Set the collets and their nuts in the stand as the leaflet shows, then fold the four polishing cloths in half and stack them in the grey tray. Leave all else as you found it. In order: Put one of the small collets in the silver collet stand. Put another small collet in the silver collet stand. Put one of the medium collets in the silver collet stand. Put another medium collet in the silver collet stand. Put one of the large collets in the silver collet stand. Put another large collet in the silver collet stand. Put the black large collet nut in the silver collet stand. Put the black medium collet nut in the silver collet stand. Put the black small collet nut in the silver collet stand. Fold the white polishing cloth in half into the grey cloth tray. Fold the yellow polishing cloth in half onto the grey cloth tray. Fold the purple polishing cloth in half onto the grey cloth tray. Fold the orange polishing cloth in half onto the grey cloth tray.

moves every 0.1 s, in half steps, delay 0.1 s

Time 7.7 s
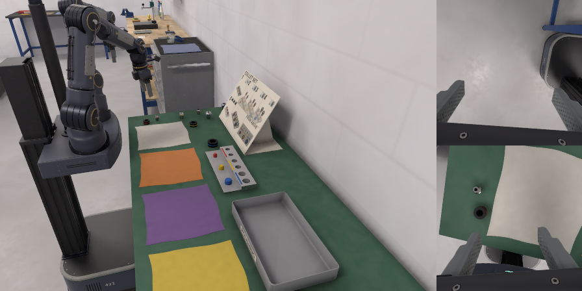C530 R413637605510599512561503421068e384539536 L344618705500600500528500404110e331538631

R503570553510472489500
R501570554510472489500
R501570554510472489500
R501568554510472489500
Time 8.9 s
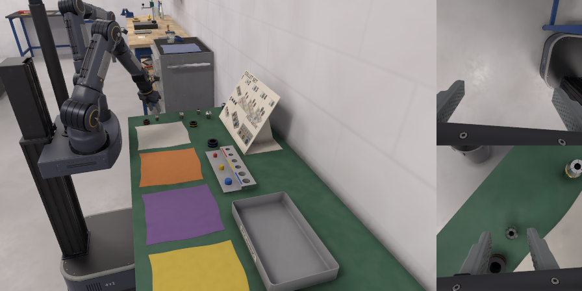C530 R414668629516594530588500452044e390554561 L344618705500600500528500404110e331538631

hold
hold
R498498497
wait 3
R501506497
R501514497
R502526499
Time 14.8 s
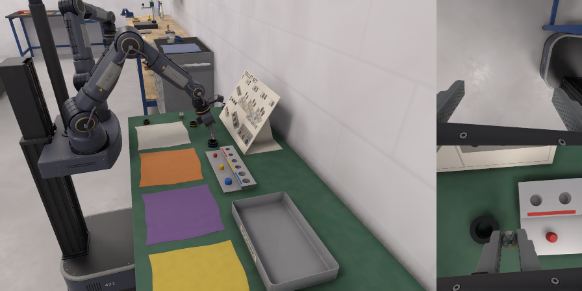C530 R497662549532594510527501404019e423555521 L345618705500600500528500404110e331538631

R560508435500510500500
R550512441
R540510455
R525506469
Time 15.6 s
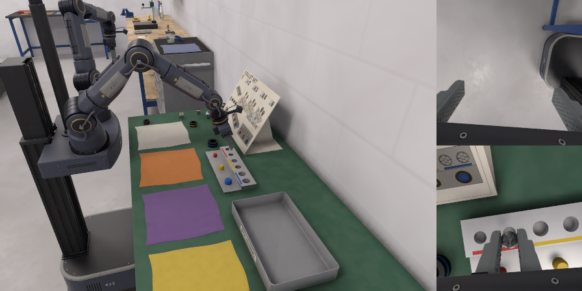C530 R513665531533594507520500402019e432564513 L345618705500600500528500404110e331538631

hold
hold
hold
R497498499
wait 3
R499500498
R499504498
R500508500
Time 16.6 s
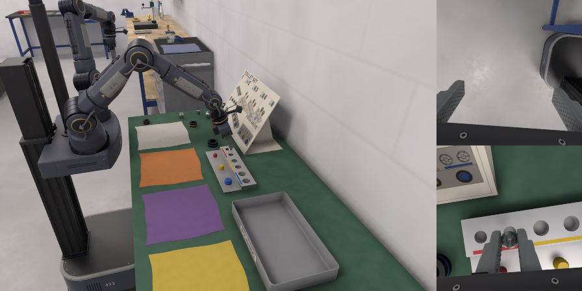C530 R513666531533594507520500402019e432564513 L345618705500600500528500404110e331538631

R502510499
R502510499
R500510500
R500510500499500498500
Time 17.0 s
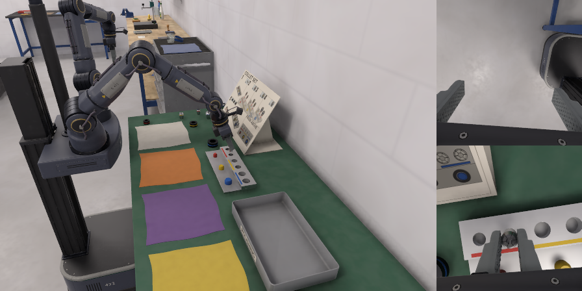C530 R514668532533594507520500402019e434565514 L345618705500600500528500404110e331538631

R501510497
R499510498
R499510498
R499510498
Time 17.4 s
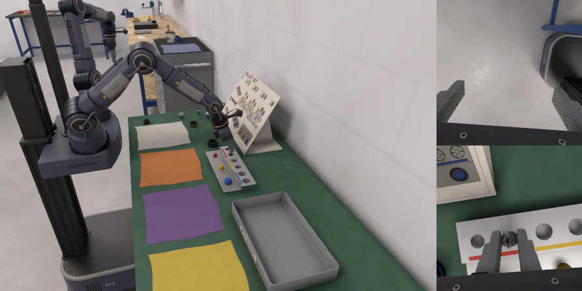C530 R514671532534594507520500402019e435566514 L345618705500600500528500404110e331538631

R499510498
R499510498
R497510499
R497510499
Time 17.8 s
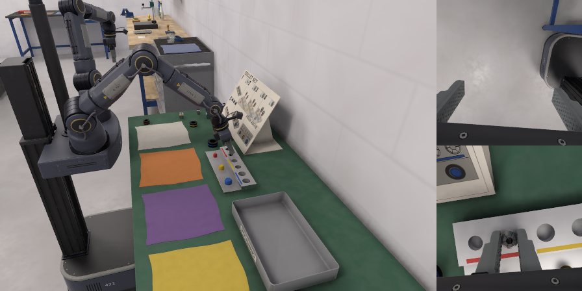C530 R514673532534594507520500402019e436568515 L345618705500600500528500404110e331538631

R499510498
R499510498
R499508498
R497506499
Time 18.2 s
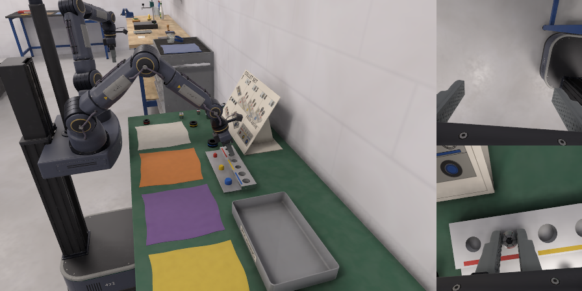C530 R514676532534594507520500402019e437569515 L345618705500600500528500404110e331538631

hold
R499498498
hold
hold
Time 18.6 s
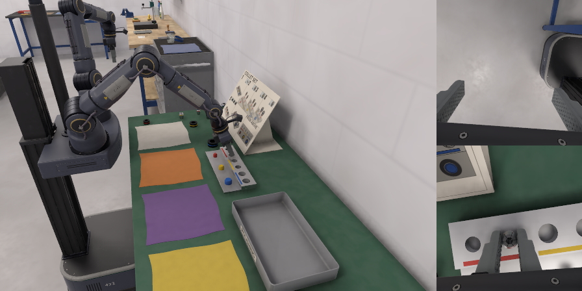C530 R514676531533594507520500402019e437569515 L345618705500600500528500404110e331538631

hold
hold
hold
R499498498500500500521
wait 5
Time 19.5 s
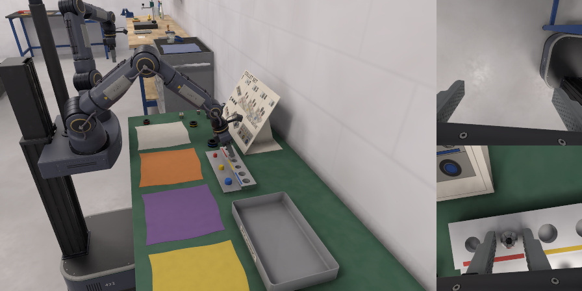C530 R514675531533594507520500402039e437569515 L345618705500600500528500404110e331538631

hold
hold
R497478499502500499504
R494458502
R486446519500496500500
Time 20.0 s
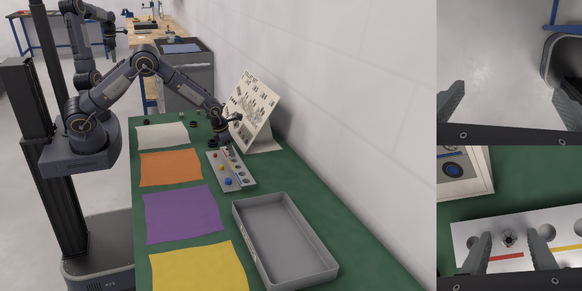C530 R514671532534594507520500402044e435566514 L345618705500600500528500404110e331538631

R476450537500492500500
R469464563500490500500
R461484580500486500500
R457492592500484500500
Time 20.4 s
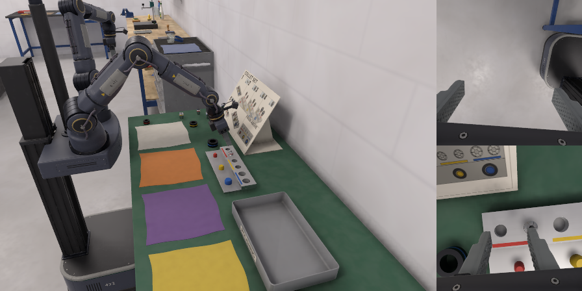C530 R508664544533594510527500404044e430561519 L344618705500600500528500404110e331538631

R455494593502484499500
R457496592501484497500
R455496593501482497500
R453496594500482500500
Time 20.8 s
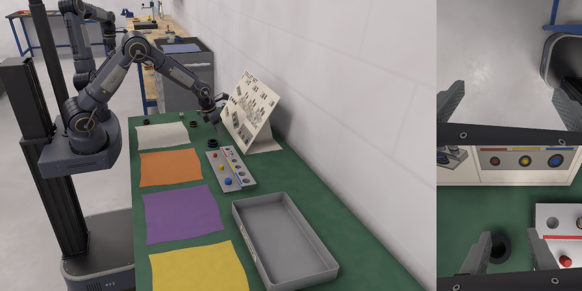C530 R499663564533593514539500408044e426559528 L345618705500600500528500404110e331538631

R457496592500484500500
R456496595502484499500
R458496594502484499500
R460498597502484499500
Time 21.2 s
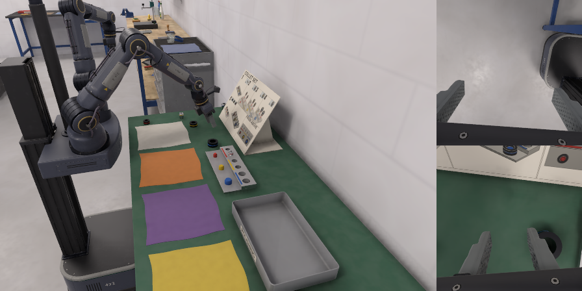C530 R490663584532593518549500413044e422559537 L345618705500600500528500404110e331538631

R465500596500484500500
R469504596500482500500
R472506597502482499500
R473506598502484499500
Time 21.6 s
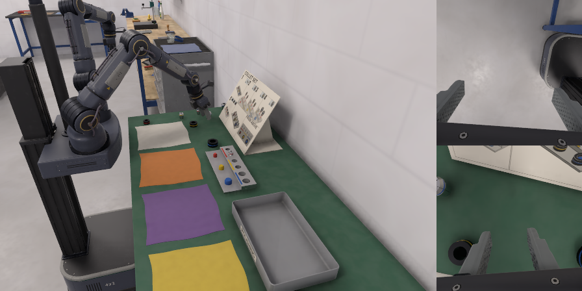C530 R483664605529593522560500420044e421563547 L345618705500600500528500404110e331538631

R474506600502484499500
R473504598502484499500
R472506601502482499500
R474504597502484499500
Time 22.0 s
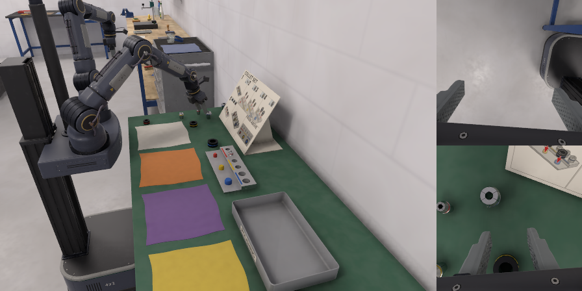C530 R479665623527593525567500426044e420568556 L345618705500600500528500404110e331538631

R474506597502484499500
R476504589502484499500
R479504575502486499500
R482502557502490499500
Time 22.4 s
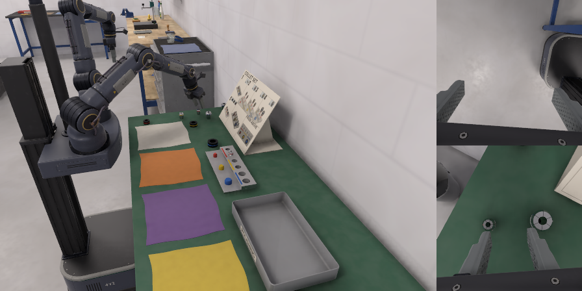C530 R473667645524593529577500436044e419581568 L345618705500600500528500404110e331538631

R488500536500494500500
R495498518
hold
hold
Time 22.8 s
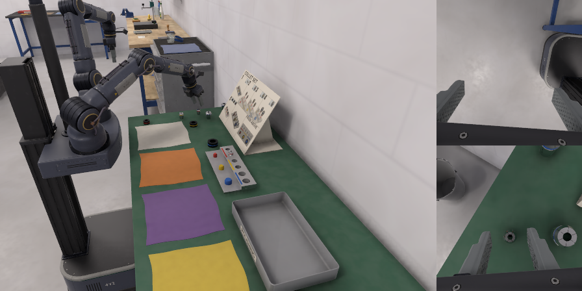C530 R472667650524593529578500438044e418585571 L345618705500600500528500404110e331538631

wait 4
R500498496
hold
hold
hold
R499506498
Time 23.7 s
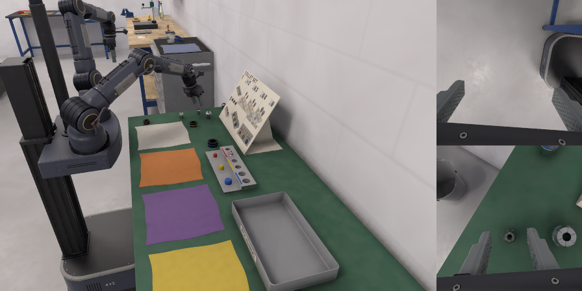C530 R472667650524593529578500438044e418585571 L345618705500600500528500404110e331538631

R499516498
R498530497
R498534497
R498534497
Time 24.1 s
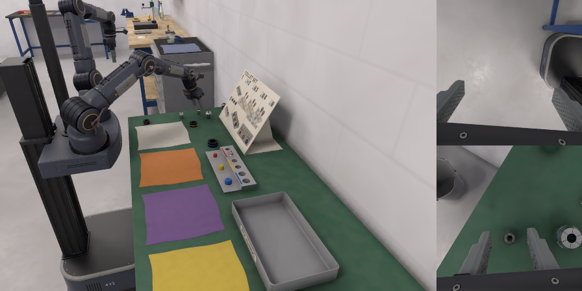C530 R472672650523593529578500438044e419587572 L345618705500600500528500404110e331538631

R498530497
R498524497
R499516498502498499500
hold
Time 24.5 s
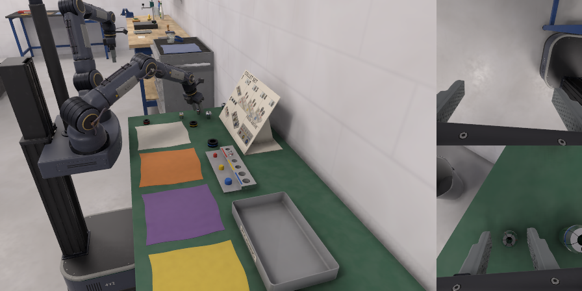C530 R472678650524593530578500438044e420590573 L345618705500600500528500404110e331538631

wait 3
R498498497
R498498497500500500460
R499498498500500500460
R499498498500500500460
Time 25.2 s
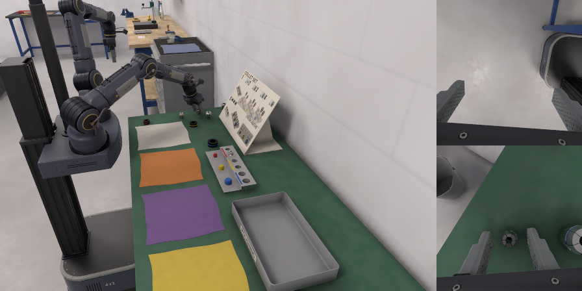C530 R472678650524593530579500438044e420590573 L344618705500600500528500404110e331538631

hold
R498498497500500500467
hold
hold
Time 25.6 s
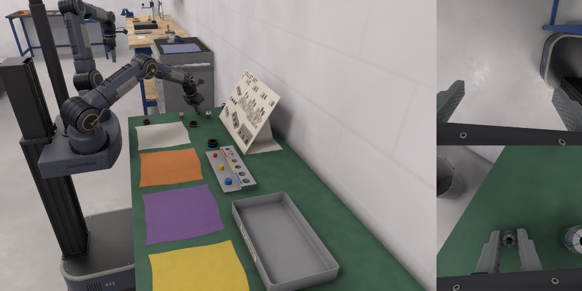C530 R471678650523593530579500438020e420590573 L345618705500600500528500404110e331538631

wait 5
R498478497
R497454495
R497428492501502502500
R499420484501504502500
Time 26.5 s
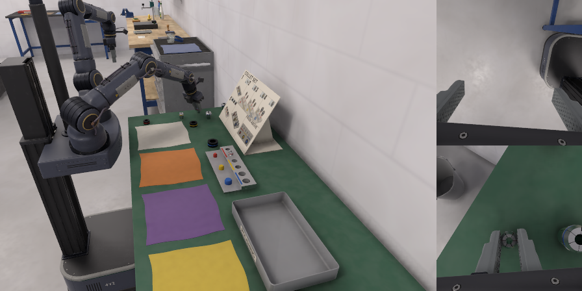C530 R471672650523593530579500438020e419585571 L345618705500600500528500404110e331538631

R508432464500506500500
R515454445500510500500
R525478424500514500500
R532494408500518500500
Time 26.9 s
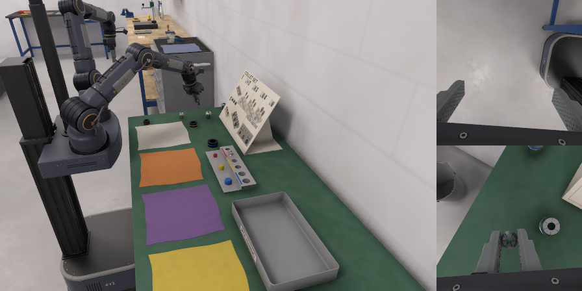C530 R473660642525593529575501434020e418574564 L344618705500600500528500404110e331538631

R534502402498520501500
R531500404498520501500
R530502402500520500500
R532502401500518500500
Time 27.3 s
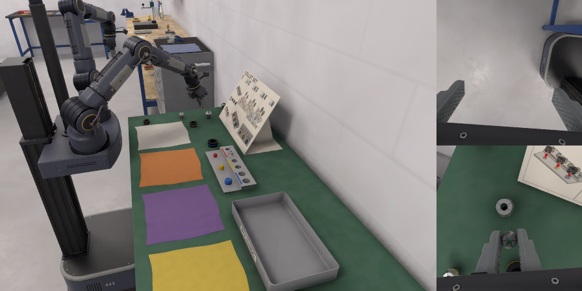C530 R480660625528593525566500425020e420569557 L345618705500600500528500404110e331538631

R533502400500518500500
R533502403500520500500
R532502406500520500500
R533500403500520500500
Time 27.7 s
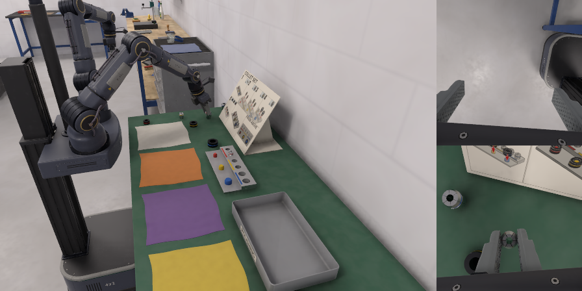C530 R488661602531593521554501416020e422562545 L345618705500600500528500404110e331538631

R531500404500518500500
R530502402500518500500
R531502404500518500500
R533502403500520500500
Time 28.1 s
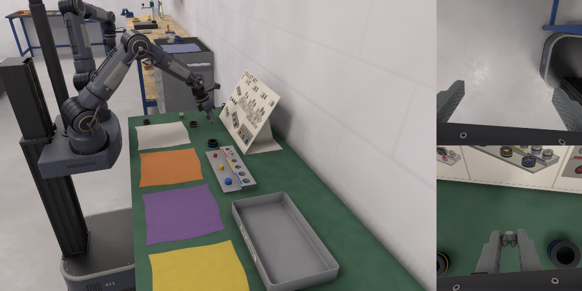C530 R495662582534593516542501409020e424560536 L345618705500600500528500404110e331538631

R531502404498520501500
R531502404500518500500
R534504405500516500500
R534508409499514498500
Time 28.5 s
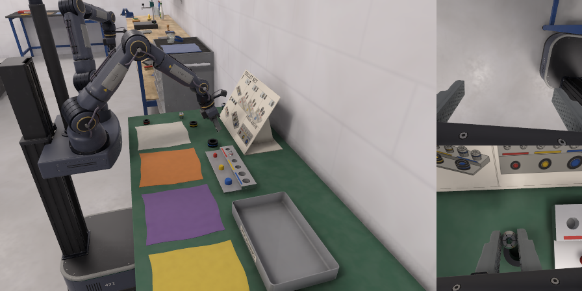C530 R502663562535593512529501404020e426559528 L345618705500600500528500404110e331538631

R535512418499510498500
R532514432
R524512449
R515508464
